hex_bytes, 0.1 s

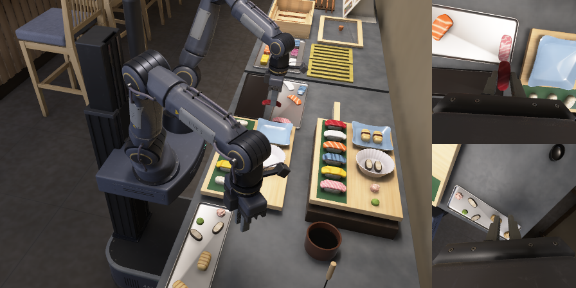R 76 722 563, 1 100 0, 43 0 -90, 16. L 232 802 1194, 0 100 0, -23 0 -97, 25. Base. Camera 1753, 1 65 76, 100 -2 0

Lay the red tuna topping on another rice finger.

800800800800800800DBC7AF8547F6800800800C75800800800
